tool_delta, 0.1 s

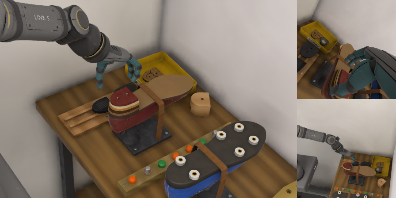R -26 728 852, 2 100 1, 89 -2 46, 65, tips 12 0 104, 18 78 106, 3 78 105. Base. Camera 914, 4 68 74, 100 -6 0

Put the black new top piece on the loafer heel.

R558503511500500516499t500500500i500500500m501500500 B500500500
